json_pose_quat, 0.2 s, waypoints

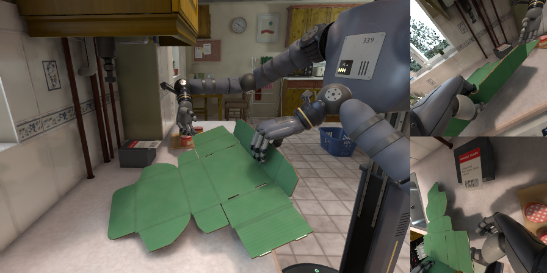R 522 -316 1052, -32 93 -19, 42 -4 -91, 36, tips 15 22 124, 21 73 125, 4 73 125, -12 73 122, -28 75 109. L 397 20 1050, 21 -19 -96, -93 25 -25, 0, tips 16 -41 123, 21 -55 125, 3 -50 125, -12 -47 121, -27 -51 109. Base. Camera 680 547 1305, -22 -92 -32, -97 24 -1
{"right": {"position": [0.522, -0.316, 1.052], "rotation": [0.636, -0.722, -0.272, -0.019], "gripper": 0.036, "thumb": [0.015, 0.022, 0.124], "index": [0.021, 0.073, 0.125], "middle": [0.004, 0.073, 0.125], "ring": [-0.012, 0.073, 0.122], "little": [-0.028, 0.075, 0.109]}, "left": {"position": [0.397, 0.020, 1.050], "rotation": [0.026, -0.595, 0.791, -0.141], "gripper": 0.000, "thumb": [0.016, -0.041, 0.123], "index": [0.021, -0.055, 0.125], "middle": [0.003, -0.050, 0.125], "ring": [-0.012, -0.047, 0.121], "little": [-0.027, -0.051, 0.109]}, "base": [0.000, 0.000, 0.000]}

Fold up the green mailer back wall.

{"right": {"position": [0.534, -0.318, 1.052], "rotation": [0.648, -0.732, -0.210, 0.002], "middle": [0.004, 0.072, 0.125]}, "left": {"position": [0.399, 0.023, 1.078], "rotation": [-0.017, -0.583, 0.798, -0.152], "thumb": [0.018, -0.068, 0.109], "index": [0.020, -0.041, 0.118], "middle": [0.005, -0.041, 0.120], "ring": [-0.012, -0.046, 0.120]}}
